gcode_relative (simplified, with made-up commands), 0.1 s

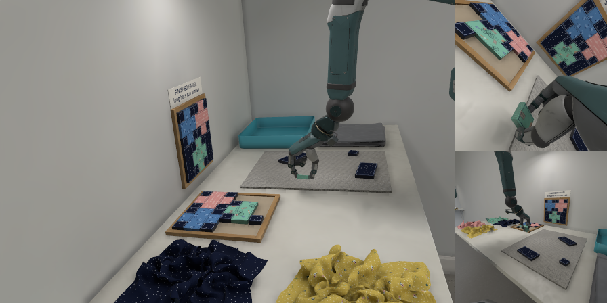R 465 -268 66, -5 -10 -99, 90 -44 0, 19, tips 15 22 124, 15 68 125, 6 44 73. Base. Camera 685 837 518, 0 -95 -30, -99 3 -10

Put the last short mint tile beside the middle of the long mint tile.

G91 G1 X18.0 Y15.0 Z0.2 A1.1 B-0.6 C0.9 S4.2
